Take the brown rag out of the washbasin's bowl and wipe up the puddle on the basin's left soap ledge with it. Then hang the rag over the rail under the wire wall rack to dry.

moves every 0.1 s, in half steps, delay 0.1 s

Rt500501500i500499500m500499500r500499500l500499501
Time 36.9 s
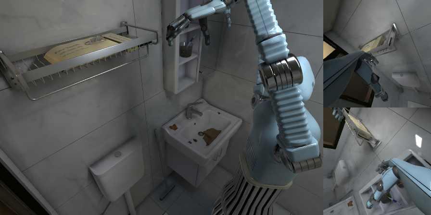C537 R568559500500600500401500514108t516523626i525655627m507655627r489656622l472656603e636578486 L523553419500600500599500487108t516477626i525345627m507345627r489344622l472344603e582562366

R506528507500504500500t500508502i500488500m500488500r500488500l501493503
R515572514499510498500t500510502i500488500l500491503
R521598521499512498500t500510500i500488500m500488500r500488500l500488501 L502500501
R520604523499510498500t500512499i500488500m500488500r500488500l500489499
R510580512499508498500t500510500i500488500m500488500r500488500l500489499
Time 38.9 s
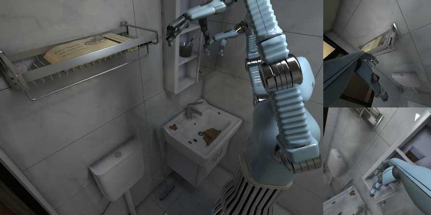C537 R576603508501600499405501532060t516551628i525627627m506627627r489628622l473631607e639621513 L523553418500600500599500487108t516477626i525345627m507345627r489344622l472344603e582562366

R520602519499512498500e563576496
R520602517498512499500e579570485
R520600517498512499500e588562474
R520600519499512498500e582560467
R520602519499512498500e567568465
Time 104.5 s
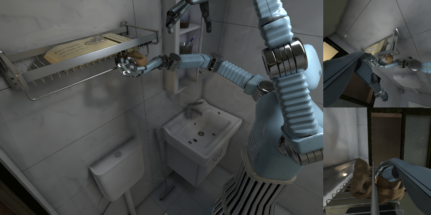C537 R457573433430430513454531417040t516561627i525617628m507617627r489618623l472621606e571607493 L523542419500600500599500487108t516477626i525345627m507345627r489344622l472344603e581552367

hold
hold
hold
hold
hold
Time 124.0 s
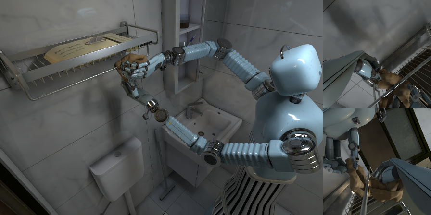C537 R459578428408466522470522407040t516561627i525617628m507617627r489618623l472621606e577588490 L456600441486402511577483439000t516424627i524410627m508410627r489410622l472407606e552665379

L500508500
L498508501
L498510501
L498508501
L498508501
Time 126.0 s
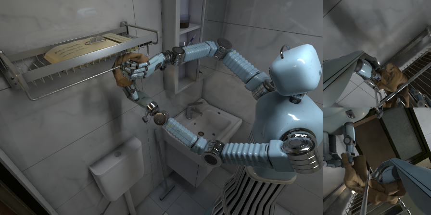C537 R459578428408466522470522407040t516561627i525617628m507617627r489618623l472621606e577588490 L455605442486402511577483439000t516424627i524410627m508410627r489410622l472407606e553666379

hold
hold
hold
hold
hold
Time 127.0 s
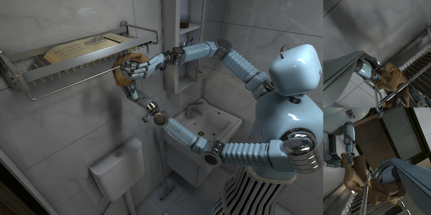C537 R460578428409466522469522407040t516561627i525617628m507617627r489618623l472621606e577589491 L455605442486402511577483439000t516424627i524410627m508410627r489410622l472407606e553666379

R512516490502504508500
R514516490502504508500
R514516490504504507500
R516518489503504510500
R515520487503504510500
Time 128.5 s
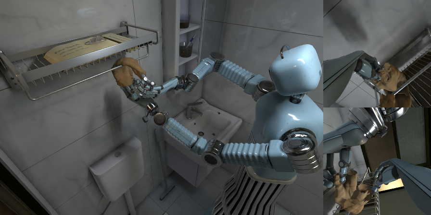C537 R474593419424442531451519415040t516561627i525617628m507617627r489618623l472621606e573608496 L455605442486402511577483439000t516424627i524410627m508410627r489410622l472407606e553666379

R516510491502504508500
hold
hold
hold
hold
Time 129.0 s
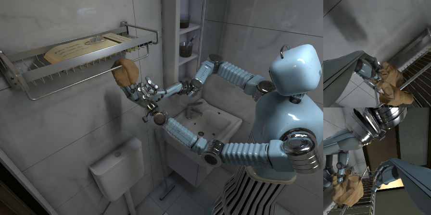C537 R478595417428438532447518417040t516561627i525617628m507617627r489618623l472621606e572611495 L455605442486402511577483439000t516424627i524410627m508410627r489410622l472407606e553666379

hold
hold
hold
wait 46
L501496498
L503492497e493500492
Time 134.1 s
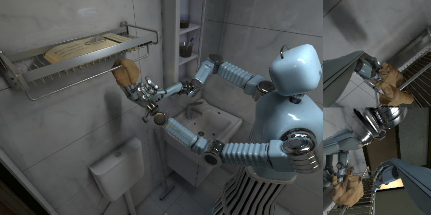C537 R478595417428438532448518417040t516561627i525617628m507617627r489618623l472621606e572611495 L455605442486402511577483439000t516424627i524410627m508410627r489410622l472407606e553666379

L503490497e493500490
L503492497t502481492m498506498e496500493
Lt502486495i500504498m499500499r500496500l500495500
Lt501497499i501491500m499490500r500489500l499489501
Lt500505501i501483500m500484500r500486500l500487501
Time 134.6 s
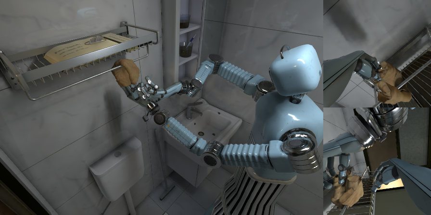C537 R478595417428438532448518417040t516561627i525617628m507617627r489618623l472621606e572611495 L455603441486402511577483439000t516423627i524410627m507409627r489409622l472406606e552666377

Lt500508502i500484501m500485501r500489500l500489500
Li499490500m500491500r500492500l501491499
Lt500503501i499497500m500497500
hold
hold
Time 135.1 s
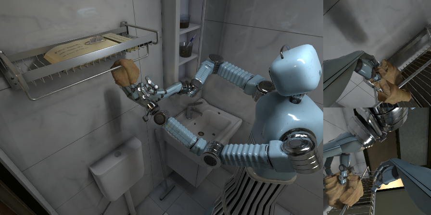C537 R478595417428438532448518417040t516561627i525617628m507617627r489618623l472621606e572611495 L455603441486402511577483439022t516430629i525391627m507391627r489393623l472390607e552666377

hold
hold
hold
hold
hold
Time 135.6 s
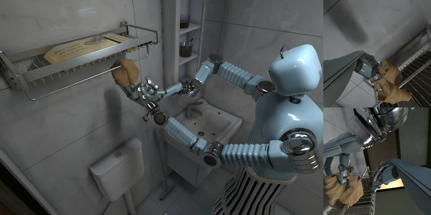C537 R478595417428438532448518417040t516561627i525617628m507617627r489618623l472621606e572611495 L455603441486402511577483439022t516430629i524391627m507391627r489391622l473388606e552666377

hold
hold
L500500500t500502500i500495500m500495500r500494500l500494500
L499500502t500507499i500492500m500492500r500492500l500492500
L497502503t501505499m500494500r500493500
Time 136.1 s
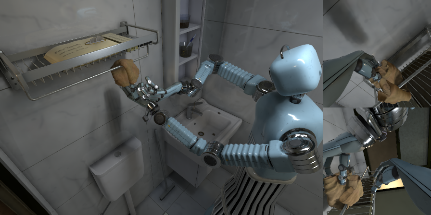C537 R478595417428438532448518417040t516561627i525617628m507617627r489618623l472621606e572611495 L455603441486402511577483439024t516430629i524390627m507390627r489390623l473386606e552666377

L497504503t500504498m500497500
L498506501t500502499
L500510500e498502494
L500512500t500501500
L499512498
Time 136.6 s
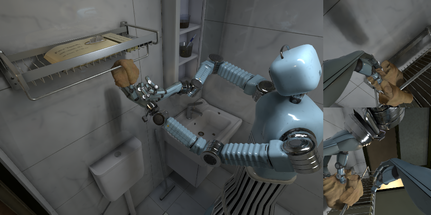C537 R478595417428438532448518417040t516561627i525617628m507617627r489618623l472621606e572611495 L455605442486402511577483439037t516438627i524384627m507384627r489383623l473380606e552665378

L501512498
L502512499
L502512499
L500512500e498502494
hold
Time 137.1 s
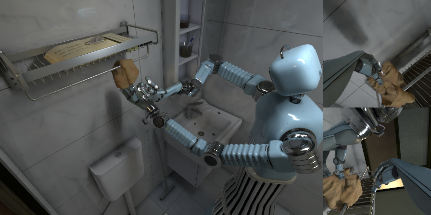C537 R478595417428438532448518417040t516561627i525617628m507617627r489618623l472621606e572611495 L455608442486402511577483439038t516438627i524384627m507384627r489383623l473380606e552666377

hold
L502500499
hold
hold
hold
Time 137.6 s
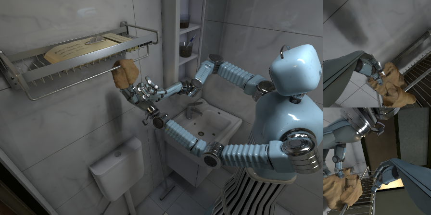C537 R478595417428438532448518417040t516561627i525617628m507617627r489618623l472621606e572611495 L455609442486402511577483439038t516438627i524384627m507384627r489383623l473380606e552667377

hold
hold
hold
hold
hold
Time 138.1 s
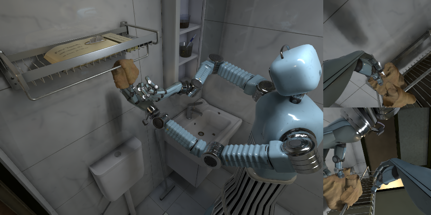C537 R478595417428438532448518417040t516561627i525617628m507617627r489618623l472621606e572611495 L455609442486402511577483439038t516438627i524384627m507384627r489383623l473380606e552667377

hold
hold
hold
hold
R519506513503500503500t500488501i500512500m500512500r500512500l500512500 L502506499t500511501i500489500m500489500r500489500l500489500
R537512526504502507500t500480500i500520499m500519500r500517500l501519501 L502512499499500498500
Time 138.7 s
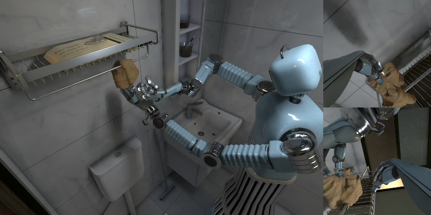C537 R478595417428438532448518417040t516561627i525617628m507617627r489618623l472621606e572611495 L454609442486402511577483439038t516438627i524384627m507384627r489383623l473380606e552667377

R545514532505502509500m500517500r500516499 L502516499
R545514532507502510500r500509499 L500514500498500499500
R545514530507502510500r500504500l500502500 L499516498
R545514530505502511500 L499516498499500498500e499504490
R543514531505504511500 L500514500499500498500
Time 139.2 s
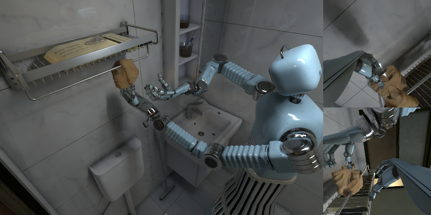C537 R490599426434431529445518418079t516541627i525637627m507637628r489638622l473640607e583614504 L454613442485402512577481439059t516449628i524373627m507373627r489372623l473370606e553668376

R543514531507504510500 L502514499498500499500
R543516531507502508500 L502516499
R545514530505502509500e548496519 L499516498499500498500
R545514530505502511500e547496517 L500514500499500496500
R540512530507502510500 L502512499
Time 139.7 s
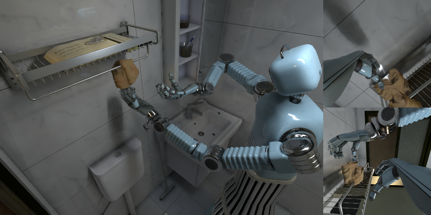C537 R502603434441424526442518421080t516541627i525637627m507637628r489638623l473641607e596616510 L454618442483402513577479439059t516449628i524373627m507373627r489372623l473370606e553670374

R524508518 L502508499
R507502504501502502500
hold
hold
hold
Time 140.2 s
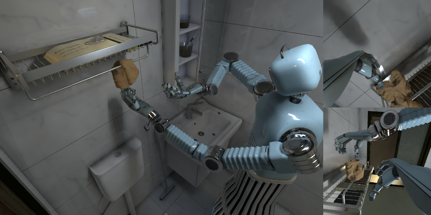C537 R508604438445420525440517422080t516541627i525637627m507637628r489638623l473641607e602616512 L454620442482403514576478439059t516449628i524373627m507373627r489372623l473370606e554670374

hold
R502500501
R501500502 L499498498
hold
L502498499
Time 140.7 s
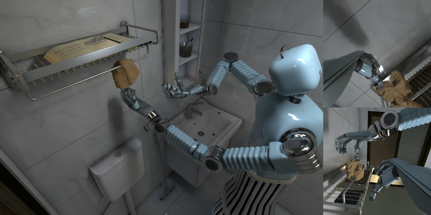C537 R508604439445420525440517422080t516541627i525637627m507637628r489638623l473641607e602616513 L454620442482403514576478439059t516449628i524373627m507373627r489372623l473370606e554670374

hold
hold
L500520487501504496500t500513499i500488500m500487500r500488500l500487500e494512475
L501542477502506491500t500516499i500485500m500485500r500486500l500485500e498524459
L501550468501506489500r500488500e504528459
L504544465503508489500e509528460
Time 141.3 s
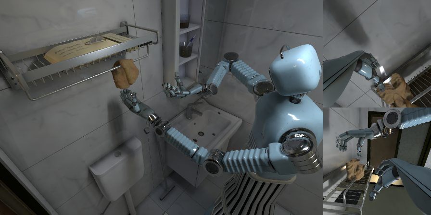C537 R508604439445420525440517422080t516541627i525637627m507637628r489638623l473641607e602616513 L454625440479403513574475438080t516459628i525362628m507362628r489362623l472357607e553673370

L510542457505508488500e514534456
L514540450507506488500
L516536443507506488500
L520534440507506488500
L521534437509506487500
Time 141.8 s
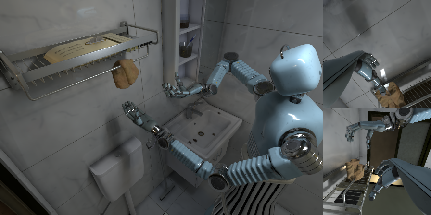C537 R508604439445420525440517422080t516541627i525637627m507637628r489638623l473641607e602616513 L456636427468406511566469432090t516465627i524358627m507358627r489357623l472354606e558683356

L521534437509506487500
L521534437507506488500
L520532442507506489500
L512518465505504494500
L503504489
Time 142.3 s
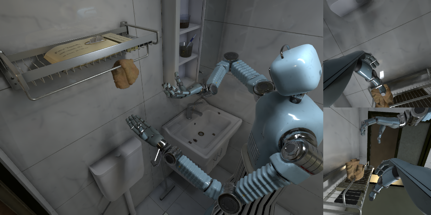C537 R508604439445420525440517422080t516541627i525637627m507637628r489638623l473641607e602616513 L462647410456411507558466426090t516465627i524358627m507358627r489357623l472355606e565690338

hold
hold
hold
hold
L499500498
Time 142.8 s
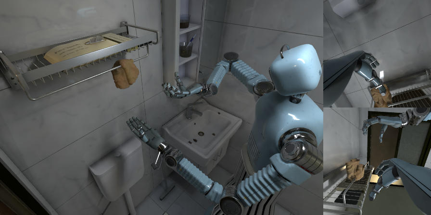C537 R508604439445420525440517422080t516541627i525637627m507637628r489638623l473641607e602616513 L462647409456411506557466425090t516465627i524358627m507358627r489357623l472355606e565690337

L499500498
L499500498
hold
hold
hold
